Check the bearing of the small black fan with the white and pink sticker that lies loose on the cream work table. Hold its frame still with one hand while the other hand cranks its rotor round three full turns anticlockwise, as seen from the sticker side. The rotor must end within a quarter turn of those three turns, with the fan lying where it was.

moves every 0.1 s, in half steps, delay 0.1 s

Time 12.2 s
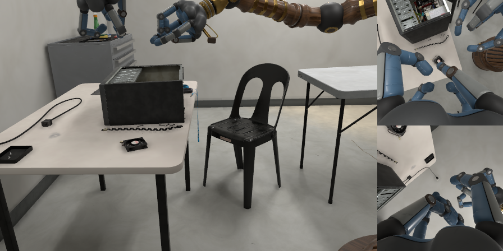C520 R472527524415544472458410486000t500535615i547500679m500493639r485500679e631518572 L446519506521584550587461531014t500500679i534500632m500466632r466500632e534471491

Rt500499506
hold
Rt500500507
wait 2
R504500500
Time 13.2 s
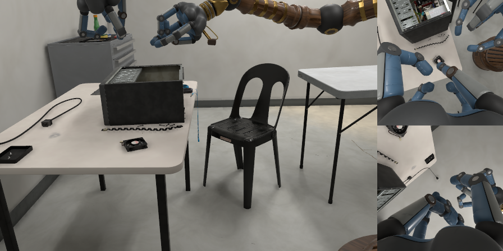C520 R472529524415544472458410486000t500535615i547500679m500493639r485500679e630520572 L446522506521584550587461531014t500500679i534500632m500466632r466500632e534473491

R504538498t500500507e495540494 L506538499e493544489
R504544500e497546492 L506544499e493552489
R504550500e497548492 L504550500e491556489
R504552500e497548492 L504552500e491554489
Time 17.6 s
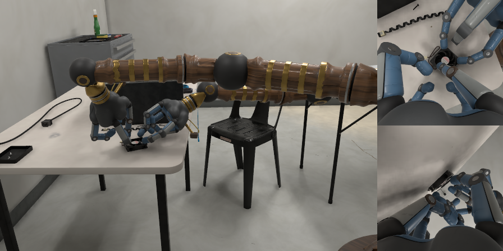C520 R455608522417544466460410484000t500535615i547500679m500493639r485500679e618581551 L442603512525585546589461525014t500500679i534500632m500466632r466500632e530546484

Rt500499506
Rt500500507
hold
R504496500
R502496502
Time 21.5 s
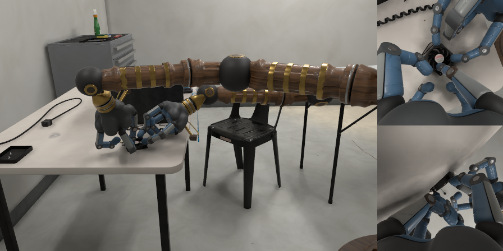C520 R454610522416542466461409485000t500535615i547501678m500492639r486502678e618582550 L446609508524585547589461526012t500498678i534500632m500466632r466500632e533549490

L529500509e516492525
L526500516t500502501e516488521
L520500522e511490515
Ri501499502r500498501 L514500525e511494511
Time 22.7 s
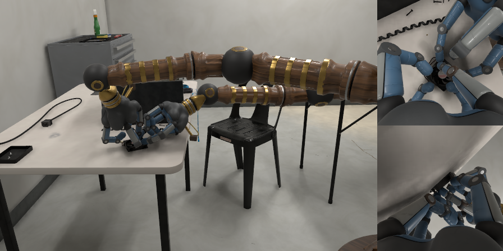C520 R454610522416542466461409485000t500535615i546503679m500492639r486503678e618582550 L448609519525586546588461525016t500502680i534500632m500466632r466500632e535544494

R506518497 L479500490
L481500486t500499499
L486500481t500498499
L492500475t500499499
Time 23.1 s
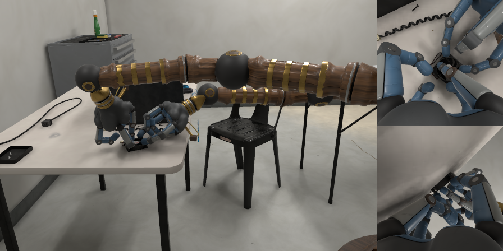C520 R454610522416542466461409485000t500535615i546503679m500493639r486503678e618582550 L443609517525585546588461525015t500501679i534500632m500466632r466500632e530546485

L498500474
L504500474t500501500
R506518499 L512500475t500501500
L518502478
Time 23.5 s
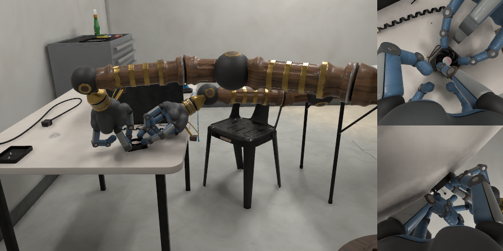C520 R454610522416542466461409485000t500535615i546503679m500492639r486503678e618582550 L442609512524585546589461525013t500499678i534500632m500466632r466500632e529546483

L523500484
L527500489
R506518497 L530500495e519494528
L530500501t500501501
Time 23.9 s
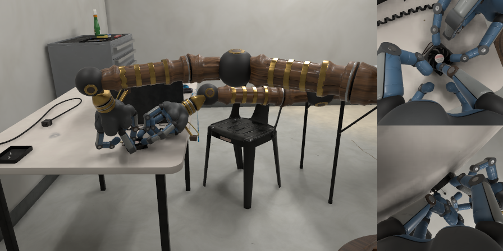C520 R454610522416542466461409485000t500535615i546503679m500493639r486503678e618582550 L447609508524585547589461526013t500499677i534500632m500466632r466500632e533546490

L529500509
L526500516t500501501
L520500522t500501501
Ri502497500r499495501 L514500525t500504502
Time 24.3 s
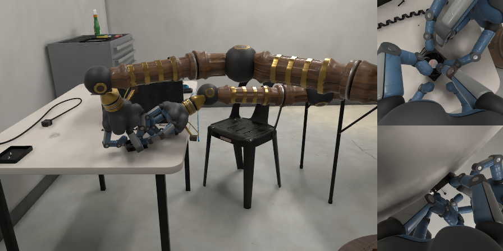C520 R454610522416542466461409485000t500535615i546502679m500493639r486503678e618582550 L452609510524585546589461526010t500496677i534500632m500466632r466500632e537544497

Ri503495501r499492502 L509502527t500506503
Ri505492501r499489502 L502500524
Rt500499506i505488502r497488503 L501500516t500503502
Rt500499505i505488501r495488503 Lt500502501
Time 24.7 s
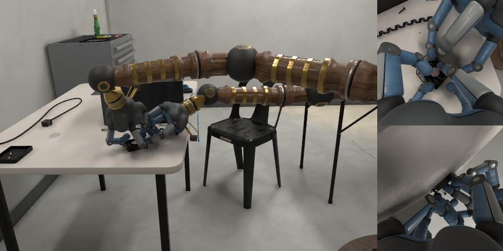C520 R454610522416542466461409485000t500535615i547504679m500493639r487505678e618582550 L453609516524585546589461525016t500501679i534500632m500466632r466500632e539544499

R506516495i505488501r493487503
Lt500501500
L502498500t500499500
hold
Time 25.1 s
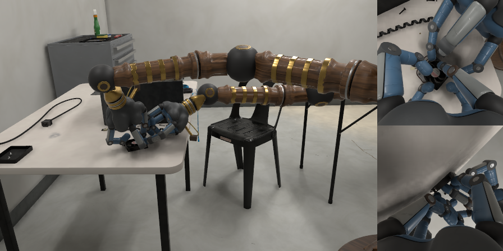C520 R454610522416542466461409485000t500535614i547502679m500492639r487504679e618582550 L453609516524585546589461525017t500502680i534500632m500466632r466500632e539544499

hold
L500500500t500501500
Lt500499499
hold
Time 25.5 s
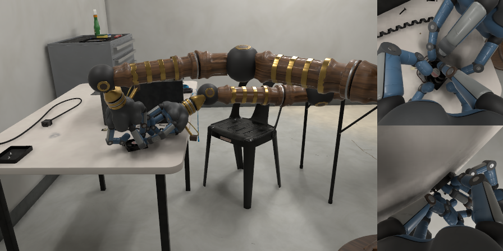C520 R454610522416542466461409485000t500534615i547502679m500492639r487504679e618582550 L452609516524585546589461525016t500502680i534500632m500466632r466500632e539544499

hold
L495498509t500498499
L488498517
L481500516t500498499
L479500510
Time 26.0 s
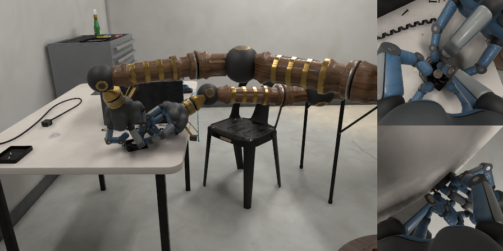C520 R454610522416542466461409485000t500535614i547502679m500492639r487504679e618582550 L451609518525585546589461525014t500500679i534500632m500466632r466500632e538545497

L476500504
L476500498
L477500492
L481498486
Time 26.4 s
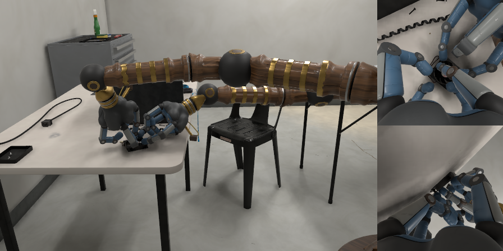C520 R454610522416542466461409485000t500534614i547502679m500492639r487503679e618582550 L445609519525586545588461525014t500499678i534500632m500466632r466500632e532546489

L486500481
L492500477
L498500474
L503500472
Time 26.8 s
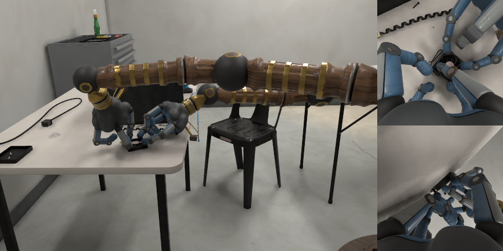C520 R454610522416542466461409485000t500534615i547502679m500492639r487504679e618582550 L441609515525585546589461525013t500499678i534500632m500466632r466500632e529547482

L512502475t500501500e507496507
L518502478
L523502484t500502501
L527500489
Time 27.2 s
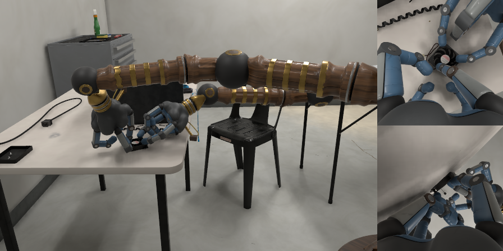C520 R454610522416542466461409485000t500535614i547502679m500492639r487504679e618582550 L443609510524585547589461525013t500498677i534500632m500466632r466500632e530545485

L530500495
L530500503t500503502
L529500509
L528502518
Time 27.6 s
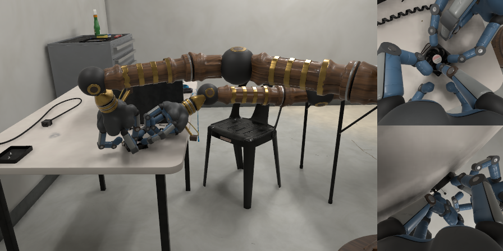C520 R454610522416542466461409485000t500534615i547502679m500492639r487503679e618582550 L448609508524585546589461526013t500499678i534500632m500466632r466500632e535544493

L520502522
Rt500500507i501497500m500492488r498495500 L514500525
Ri501495500r496492500 L509502527t500504502
Ri502492501r495489500 L503500528
